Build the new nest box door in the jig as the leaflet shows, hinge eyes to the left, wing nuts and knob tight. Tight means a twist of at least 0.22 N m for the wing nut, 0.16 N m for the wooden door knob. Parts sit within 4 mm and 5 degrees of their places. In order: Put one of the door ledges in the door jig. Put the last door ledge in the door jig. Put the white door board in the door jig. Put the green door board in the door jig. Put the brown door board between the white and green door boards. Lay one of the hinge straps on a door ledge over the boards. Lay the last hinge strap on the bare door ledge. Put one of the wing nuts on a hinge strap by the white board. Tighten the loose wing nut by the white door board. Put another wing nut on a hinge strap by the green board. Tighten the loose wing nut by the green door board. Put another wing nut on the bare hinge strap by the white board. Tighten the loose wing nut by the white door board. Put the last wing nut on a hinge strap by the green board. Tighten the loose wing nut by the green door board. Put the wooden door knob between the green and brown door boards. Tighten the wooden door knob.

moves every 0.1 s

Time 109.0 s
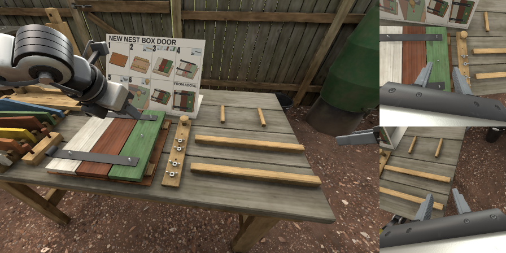C542 R592571318480578559595501531044e626549222 L459567336519585550593501463046e381522281 E512542

hold
R499501501 L499500500
L499500500
R500500500
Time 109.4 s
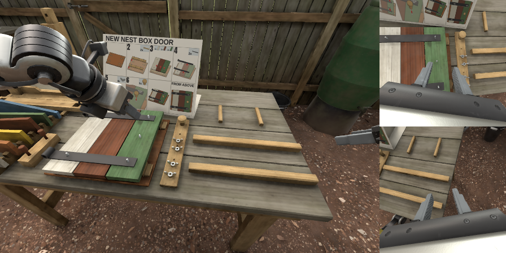C542 R592571318480578559595500531044e626549221 L458567336519585550593501463046e382522281 E512542

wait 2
L501501499
L506506495497499501500
L512513490492497502500
L520523483487494503500
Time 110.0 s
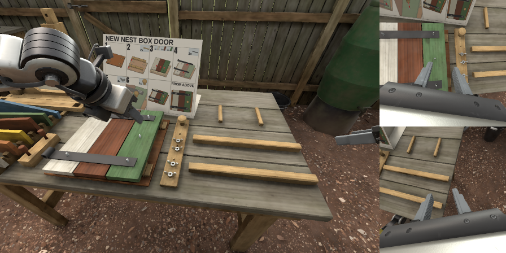C542 R592571318480579559595500531044e626549221 L461570334517587546594500465046e384521284 E512542

L528531476483492504500
L532535472481492505500
L534535471480491505500e544495539
L532534472480491505500
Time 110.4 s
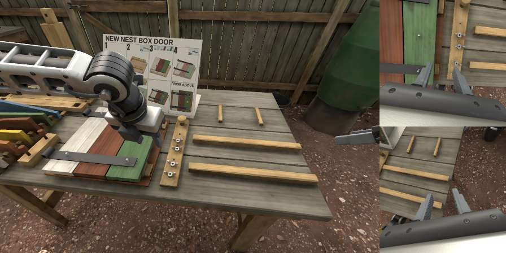C542 R592571318480579559595500531044e626549221 L474584323506597522597499477046e400518301 E512542

L530531474482492505500
L523523480486494503500
L515515486491496501500
L507507493
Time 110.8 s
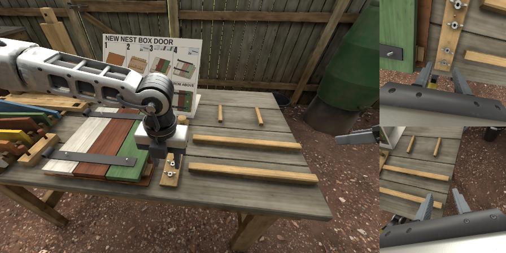C542 R592571318480579559595500531044e626549221 L484594314500600501599500487046e414521310 E512542

L502502498499500500500
hold
hold
L500509501
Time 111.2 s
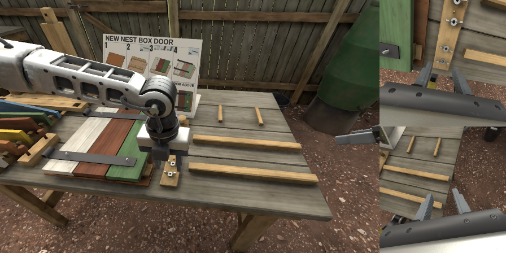C542 R592571318480578559595501531044e626549221 L485595314500600500599500487046e415522310 E512542

L500517502
L500520502
L500518501
L500511500
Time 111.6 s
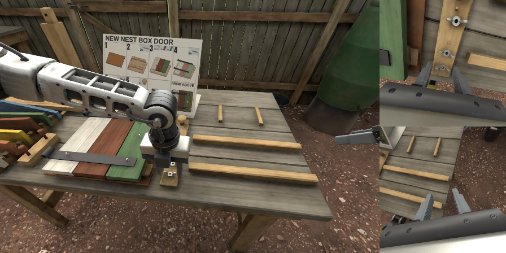C542 R592571318480579559595500531044e626549221 L485603314500600500599500487046e416526311 E512542

hold
hold
L500500500500500500460
L500500500500500500460
L500500500500500500460
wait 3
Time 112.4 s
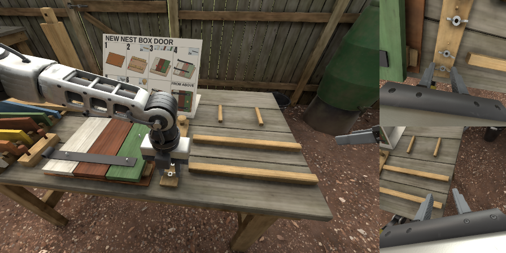C542 R592571318480579559595500531044e626549221 L485603314500600500599500487035e416526311 E512542

L500500500500500500465
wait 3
L500492500
L500482500500499500500
L500470500500496500500
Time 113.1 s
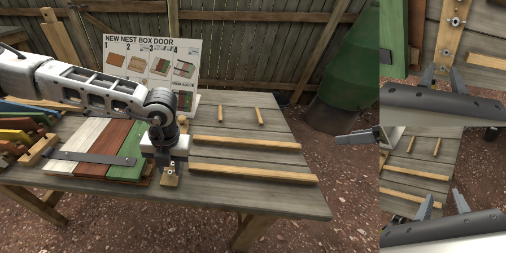C542 R592571318480579559595500531044e626549221 L485600314500600500599500488034e415525311 E512542

L497464500500492500500e493480494
L486465502500490500500
L472471504499488501500
L459484506499488501500
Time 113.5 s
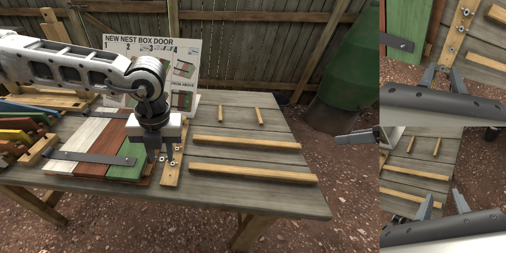C542 R592571318480578559595501531044e626549221 L479585315500600500600500502034e408518306 E512542

L452495508500489500500
L449500507500489500500
L448500508500489501500
L448500508500489501500e466508464
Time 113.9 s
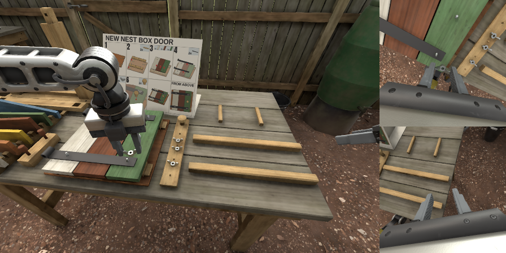C542 R592570318480578559595501531044e626549221 L457584318500600500598500519034e390521292 E512542

L448500508500489500500
L448500507500489501500
L449500508500489501500
L449500508500489501500
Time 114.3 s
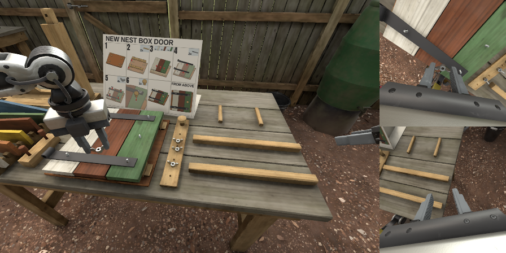C542 R592571318480578559595501531044e626549221 L435584321500600500594500535034e379527276 E512542

L449500508500490500500
L451500507500490500500
L456500506500491501500
L468501505500493501500
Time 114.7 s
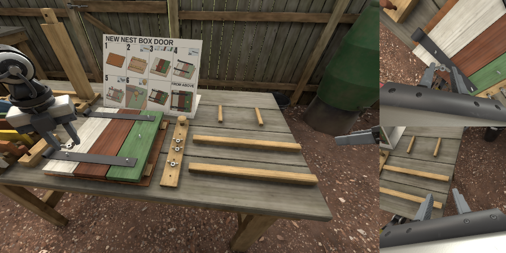C542 R592571318480578559595501531044e626549221 L414584324500600499588500548034e374531265 E512542

L480502503500496501500
L491501501500498501500
hold
L500500500
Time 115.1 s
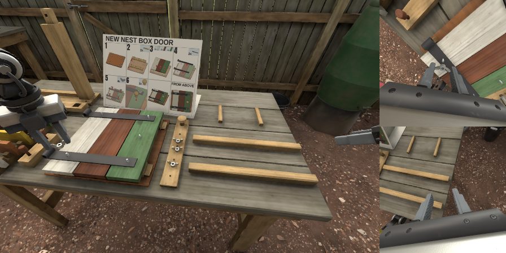C542 R592571318480579559595500531044e626549221 L409585325499600499586501552034e373532263 E512542

hold
L500501500
L500506501
L500512501
L501516501501500499500
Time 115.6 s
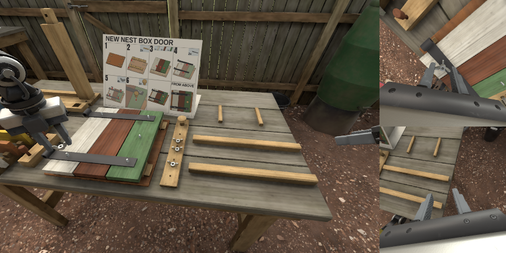C542 R592571318480579559595500531044e626549221 L409587325499600499586501552034e373532263 E512542

L501516500
L500512500
L500509500
L500507500
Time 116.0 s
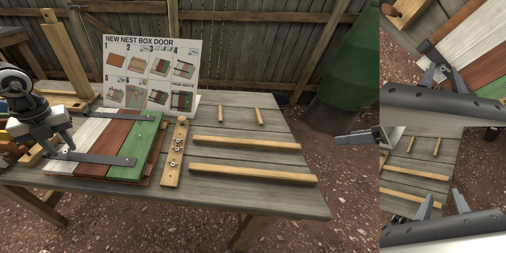C542 R592571318480578559595500531044e626549221 L409593325500600500586500552034e373532263 E512542

L500506500
hold
hold
L500502501500523500500
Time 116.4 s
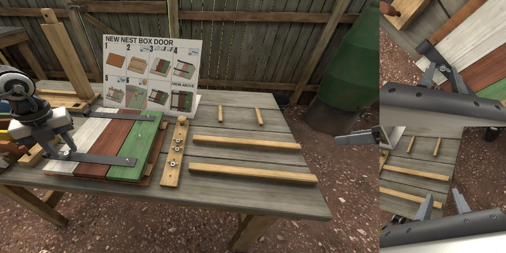C542 R592571318480578559595500531044e626549221 L409594325500600500586500552034e373532263 E512542

L500502501500546500500
L500502500500556500500
L500502500500553500510
L500502500500534500500
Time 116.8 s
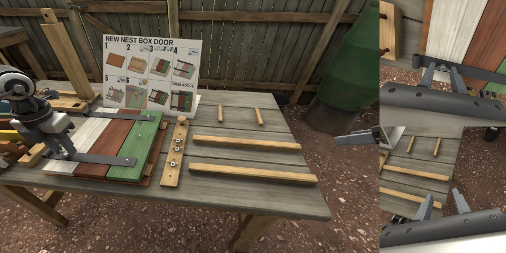C542 R592571318480578559595501531044e626549221 L409594325500600500598500483040e373532263 E512542

L500502501500514500500
hold
L500500501
L501503506
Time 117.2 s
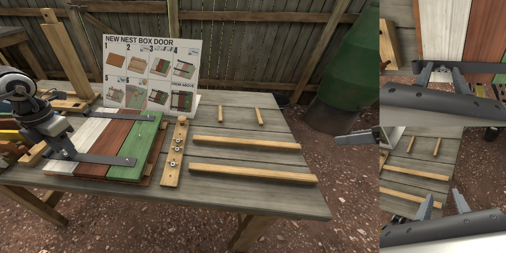C542 R592571318480579559595500531044e626549221 L409595326500600500596500471044e373532263 E512542

L504506512
L509505511
L512501507
L512499502
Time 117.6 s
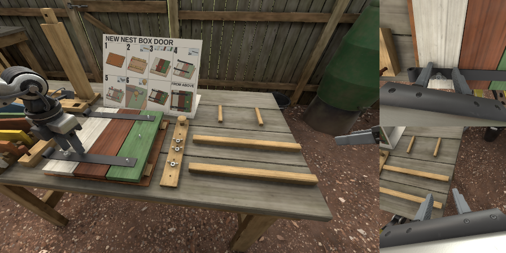C542 R592571318480579559595500531044e626549221 L412596330500600500596500471044e375532269 E512542

L511500499
Re500500501 L515500495e502496504
L518500493e502495504
L514499490
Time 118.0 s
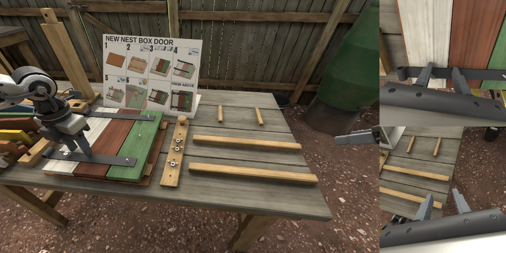C542 R592571318480579559595500531044e626549221 L418596328500600500596500471044e376530271 E512542

L506500486
L498500480
L493501476
L489501480
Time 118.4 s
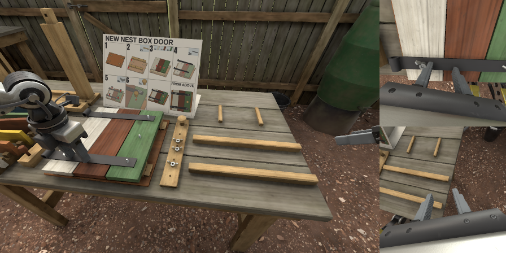C542 R592571318480579559595501531044e626549221 L419596320500600500596500470044e374532264 E512542

L487500489
L483500499
L481500505
L485500511
